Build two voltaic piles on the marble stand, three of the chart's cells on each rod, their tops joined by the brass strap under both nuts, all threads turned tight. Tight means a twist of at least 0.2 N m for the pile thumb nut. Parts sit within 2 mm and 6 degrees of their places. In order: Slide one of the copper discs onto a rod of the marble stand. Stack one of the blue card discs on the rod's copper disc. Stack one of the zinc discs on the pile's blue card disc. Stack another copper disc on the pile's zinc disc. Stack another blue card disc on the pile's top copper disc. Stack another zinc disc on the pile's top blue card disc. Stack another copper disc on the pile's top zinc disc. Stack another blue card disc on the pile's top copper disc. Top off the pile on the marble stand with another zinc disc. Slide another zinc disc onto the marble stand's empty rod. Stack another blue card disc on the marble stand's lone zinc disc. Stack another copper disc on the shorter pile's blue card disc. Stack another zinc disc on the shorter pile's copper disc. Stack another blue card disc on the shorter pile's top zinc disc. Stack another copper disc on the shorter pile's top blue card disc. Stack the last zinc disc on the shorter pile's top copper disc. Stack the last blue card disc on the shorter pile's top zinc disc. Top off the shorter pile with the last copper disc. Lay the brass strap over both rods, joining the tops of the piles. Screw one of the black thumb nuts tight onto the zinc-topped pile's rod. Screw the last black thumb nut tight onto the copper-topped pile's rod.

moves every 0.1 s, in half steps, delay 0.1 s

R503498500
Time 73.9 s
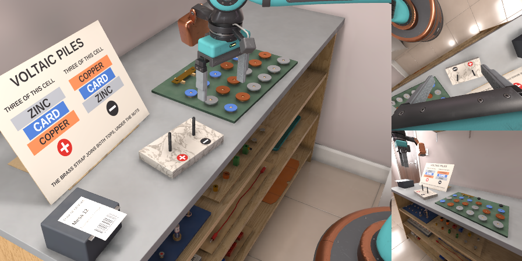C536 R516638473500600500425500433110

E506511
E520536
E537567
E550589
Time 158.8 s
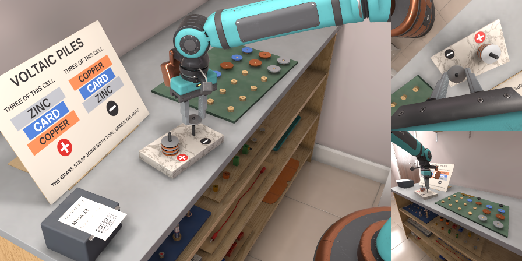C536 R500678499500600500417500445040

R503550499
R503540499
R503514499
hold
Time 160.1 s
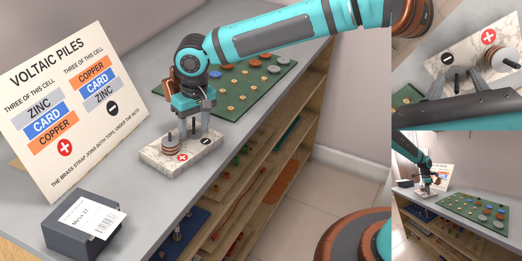C536 R500689499500600500417500445058

R502446504
R508412527
R515398558
R523418599
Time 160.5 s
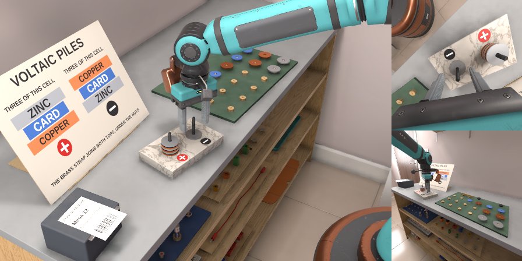C536 R501680501500600500417500445058

R528450631500500500491
R532480651
R534494659
R537498661
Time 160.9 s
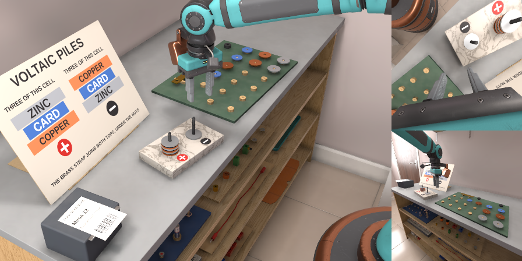C536 R505672522500600499417500445049

R536498663
R536498663
R536500663
R536500663
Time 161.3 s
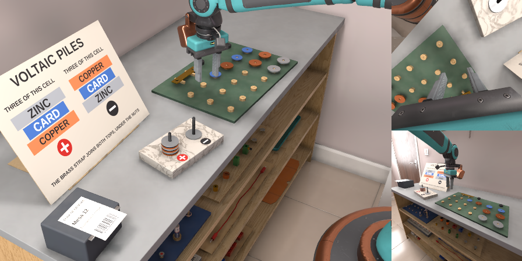C536 R511672552500600499417499445049

R537504661
R535526653
R531550638
R521570598
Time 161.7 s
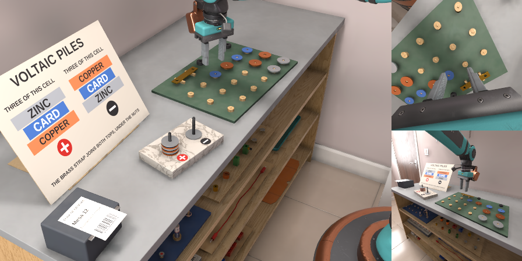C536 R516675578500600499417499445049

R513570557
R506550523
R504526508
hold
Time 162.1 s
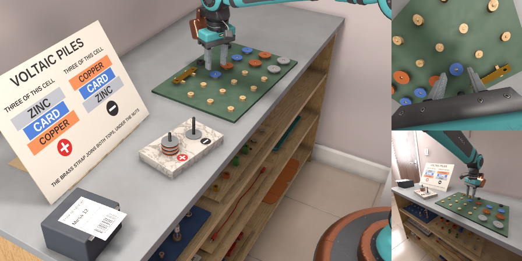C536 R518685585500600500417500445049

hold
hold
hold
R500510500
R500520500
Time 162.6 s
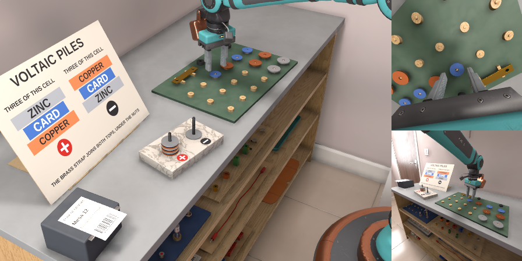C536 R518685585500600500417500445049

R500528500
R500526500
R503520499
R503514499
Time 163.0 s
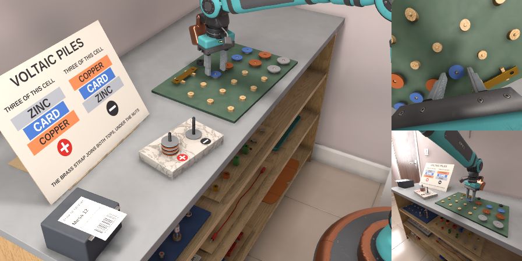C536 R517690585500600500417500445049

hold
R501502498
hold
hold
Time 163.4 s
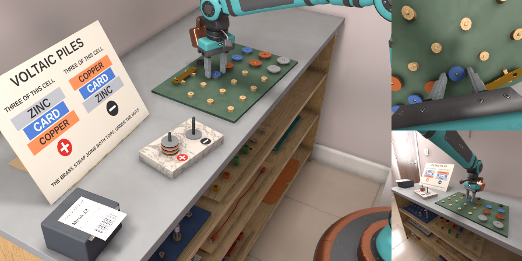C536 R518691585500600500417500445049

hold
R503496499500500500460
R503496499500500500460
R503496499500500500464
R500498500
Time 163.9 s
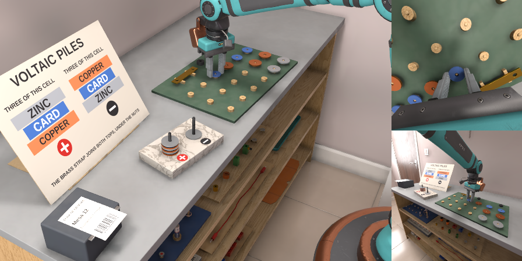C536 R518691585500600500417500445034

R500494500
R501476498
R502450494
R498416477
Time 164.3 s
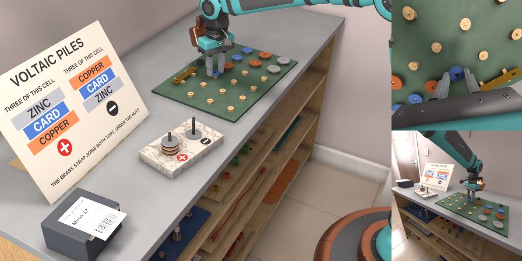C536 R517688585500600500417500445034

R492396454
R483406417
R478434385
R473464360
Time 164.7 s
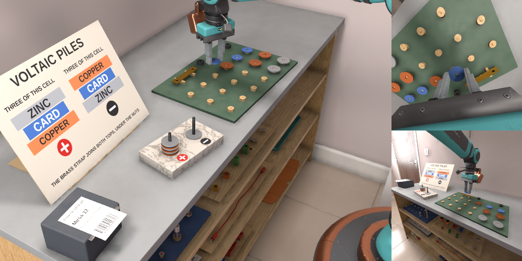C536 R516675577500600500417500445034

R472484350
R472494347
R472496347
R472498347
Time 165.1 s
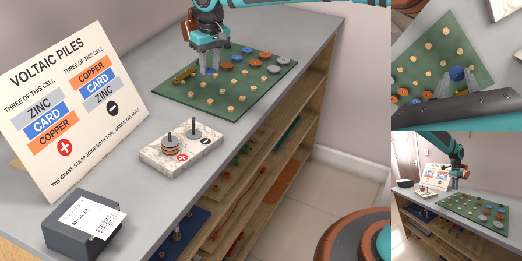C536 R510672549501600501417501445034

R472498347
R472498347
R472498347
R472498347
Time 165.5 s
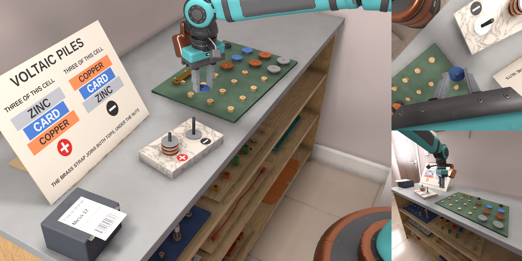C536 R505672524501600501417501445034

R471500351
R476502376
R484504405
R492502444
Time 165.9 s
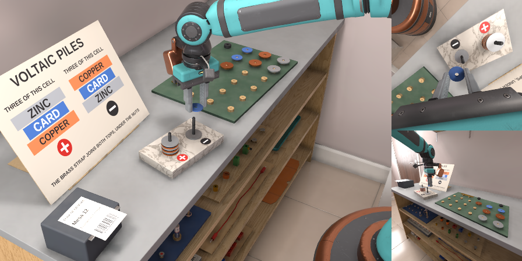C536 R501672504501600501417501445034

hold
R499498490
hold
hold
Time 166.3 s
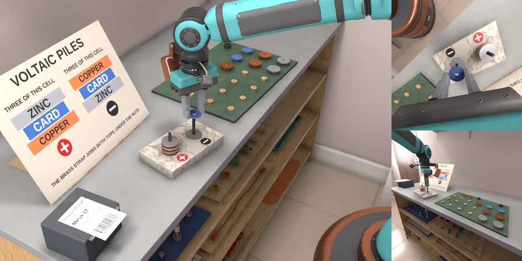C536 R500673499500600500417500445034

hold
R503508499
R503520499
R503540499
R502554501
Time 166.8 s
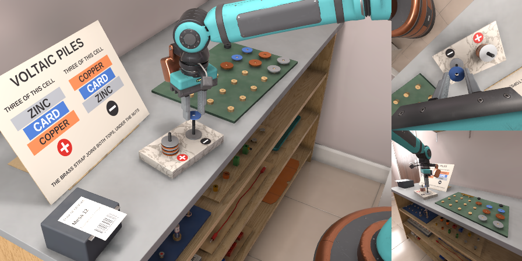C536 R500675499500600500417500445034

R503566499
R503562499
R503544499
R503528499
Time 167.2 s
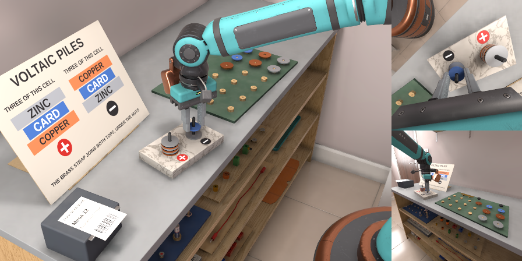C536 R500685499501600500417500445034

R503514499
hold
hold
hold
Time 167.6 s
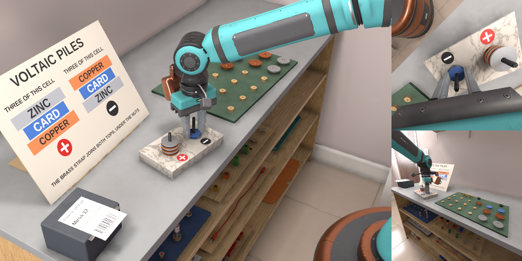C536 R500688499500600500417500445034

R503496499500500500524
hold
hold
hold
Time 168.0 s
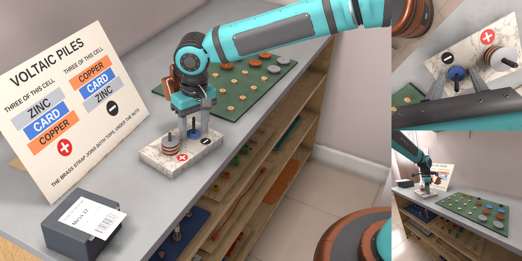C536 R500688499500600500417500445058

R502492501
R502470501
R503444507
R504418534
R509406570
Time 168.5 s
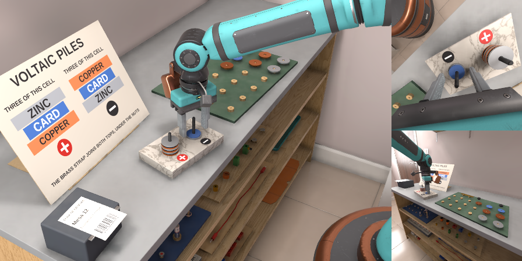C536 R500684500500600500417500445058

R512428611
R520458640500500500497
R526484656
R532494662
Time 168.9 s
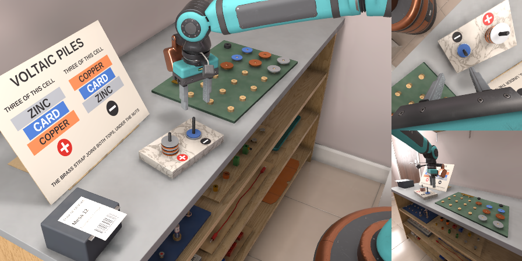C536 R502672518500600499417500445055

R536498663
R540498664
R543498663
R548498663
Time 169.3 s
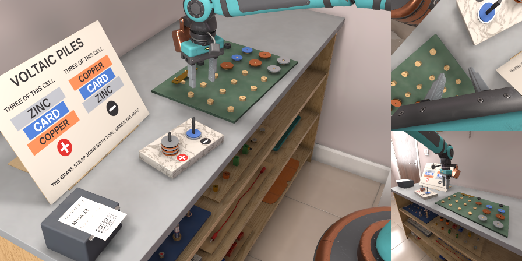C536 R507672545500600499417500445055

R552498661
R555500659
R561500658
R565504656
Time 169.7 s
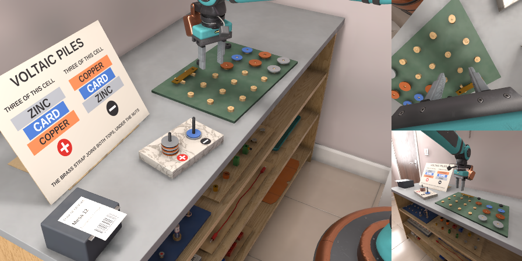C536 R515672571500600499417500445055

R566524647
R562546632
R545566595
R528570555
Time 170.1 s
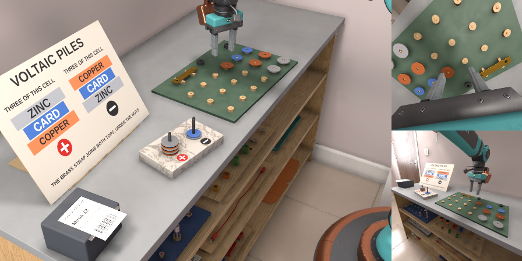C536 R524675592500600499417500445055

R512552522
R506528506
R502508501502500501500
hold
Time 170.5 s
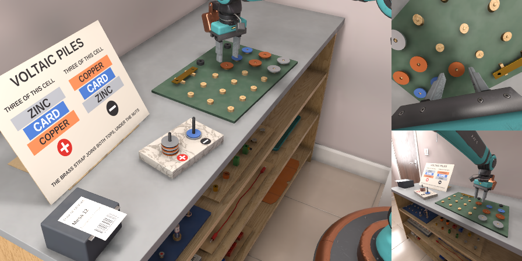C536 R528685599500600500417500445055

R501498498
hold
hold
R501508498
R500520500
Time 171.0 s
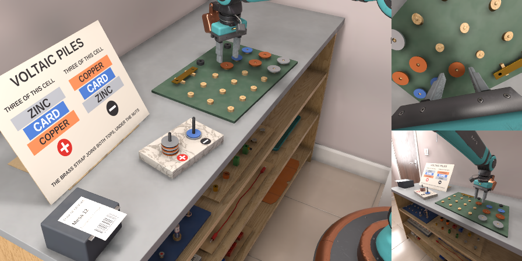C536 R528685599500600500417500445055

R500528500
R500528500
R501522498
R501516498
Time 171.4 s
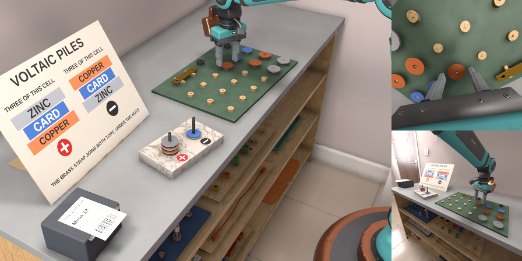C536 R528689600500600500417500445055

hold
hold
hold
hold
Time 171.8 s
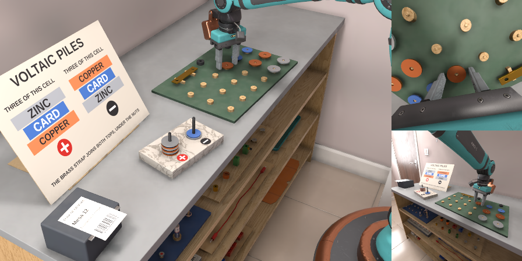C536 R528691600500600500417500445055

R501498498500500500460
R501498498500500500460
R501498498500500500460
R502498501500500500490
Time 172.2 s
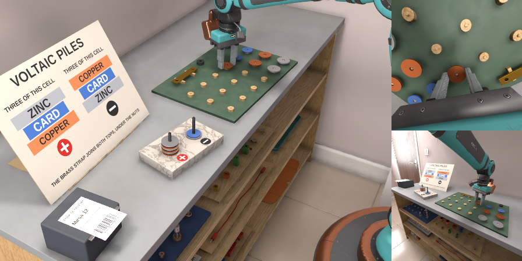C536 R528691599500600500417500445040

R501484498500500500490
R501462498500500500490
R497430486
R492398466
R483396431
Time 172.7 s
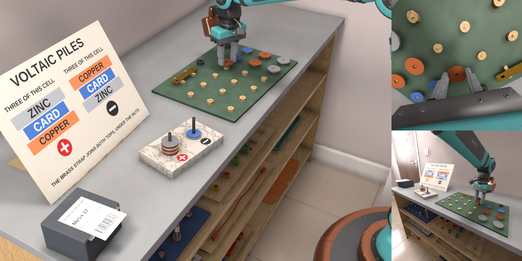C536 R527685599500600500417500445040

R473416396
R466452367
R461478352
R460490346
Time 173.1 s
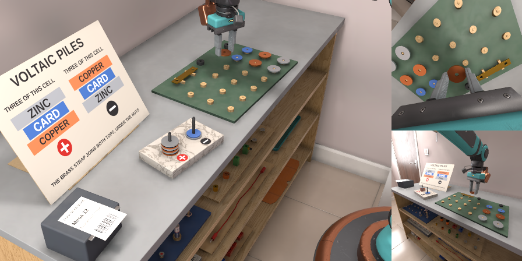C536 R523672582500600500417500445040

R460496344
R460496344
R460498344
R460498344
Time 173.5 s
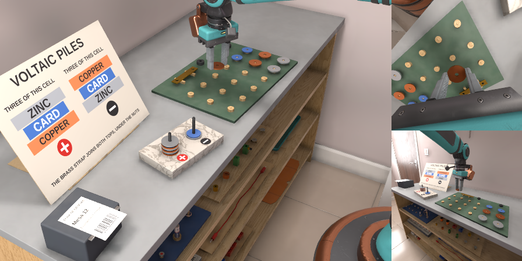C536 R516672557500600501417501445040

R458498345
R458498345
R460498346
R461498345
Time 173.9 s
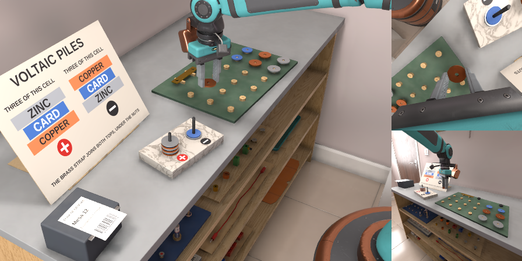C536 R509672531500600501417501445040

R460500344
R464500359
R471502385
R481502423
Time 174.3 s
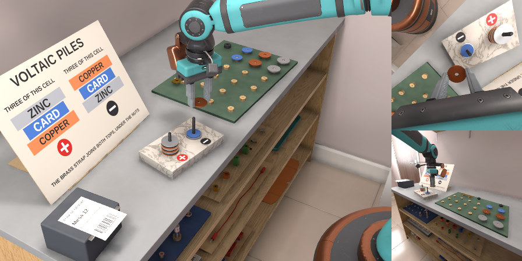C536 R502672507500600501417501445040

R492502458
R497500483
hold
hold
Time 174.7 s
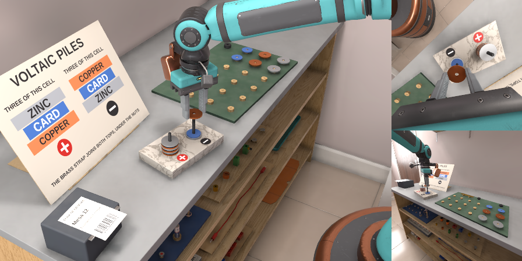C536 R500672499500600500417500445040

hold
R503506499
R503518499
R503538499
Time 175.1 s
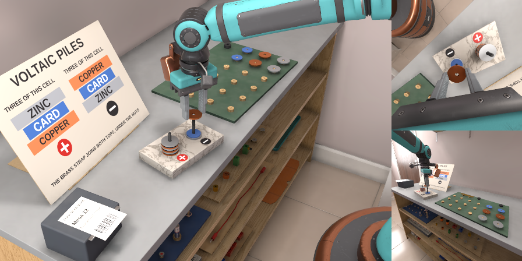C536 R500673499500600500417500445040

R503552499
R503560499
R503556499
R503542499
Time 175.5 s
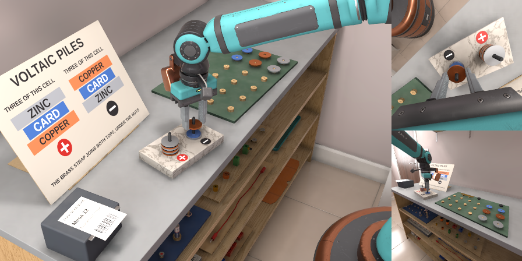C536 R500681499500600500417500445040

R503542499
hold
R503502499
hold
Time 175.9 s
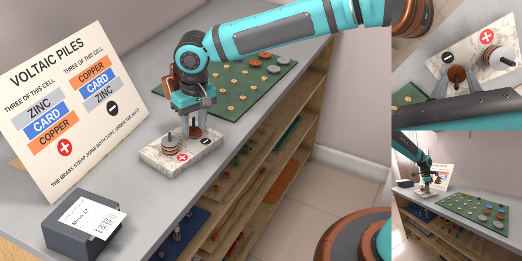C536 R500687499500600500417500445040

hold
R501498498500500500518
hold
hold
hold
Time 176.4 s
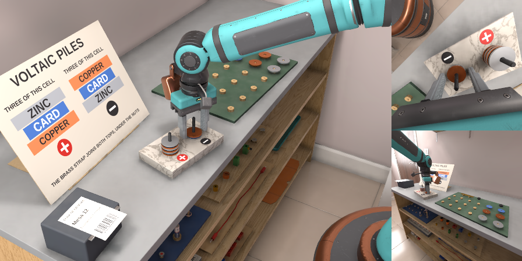C536 R500687499500600500417500445058

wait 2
R504470501
R506442506
R516410530
R530398560
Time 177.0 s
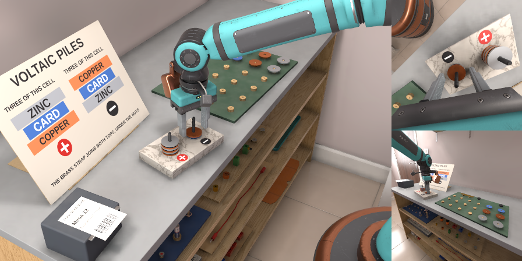C536 R500682500500600500417500445058

R549422597
R563454623500500500497
R575482641
R582494645
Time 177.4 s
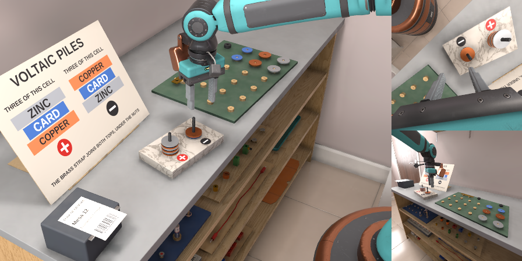C536 R506671513500600499417499445055

R586498646
R590498643
R596498642
R598498642
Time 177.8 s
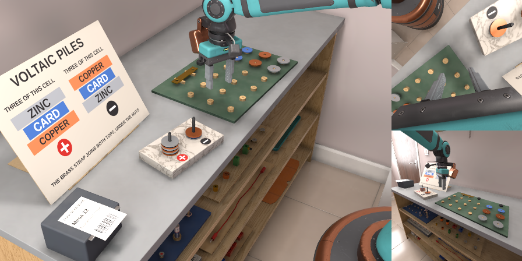C536 R521670539500600499417499445055

R600498638
R602500637
R607500633
R610500630
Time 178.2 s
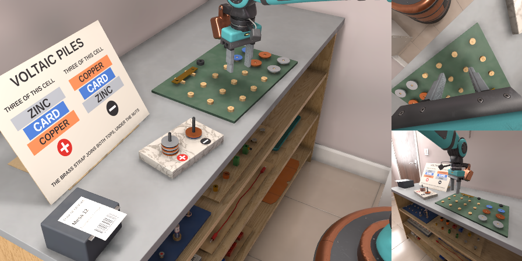C536 R537670562499600499417499445055

R613500627
R614506625
R609530615
R598558598
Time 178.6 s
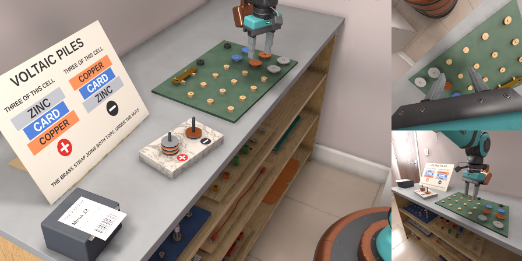C536 R553670580499600499417499445055

R570578568
R542578538
R517556514
hold
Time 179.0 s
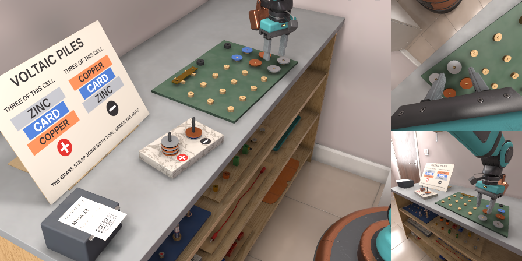C536 R566682594500600499417499445055

hold
hold
hold
hold
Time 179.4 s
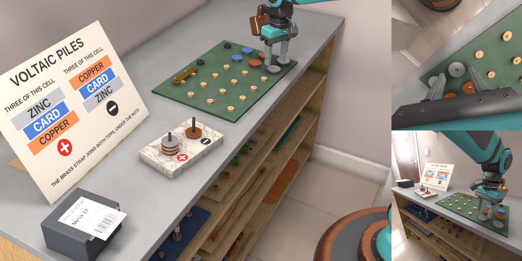C536 R567685594500600500417500445055

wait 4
R500510500
R500522500
R500530500
R500528500
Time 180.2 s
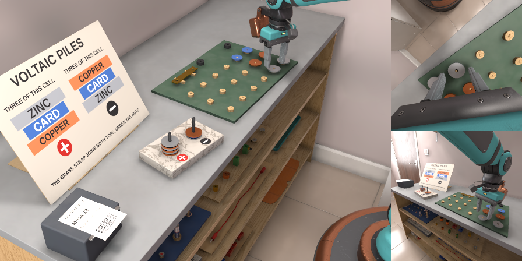C536 R567687594500600500417500445055

R501520498
R499514497
hold
hold
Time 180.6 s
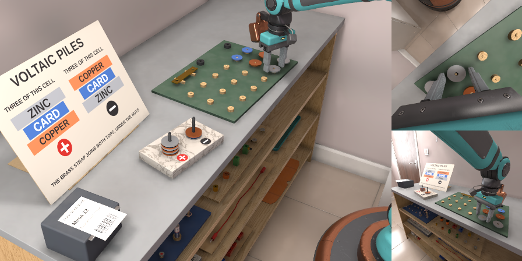C536 R566691594500600500417500445055

R501500498
hold
hold
R501498498500500500460
R501498498500500500460
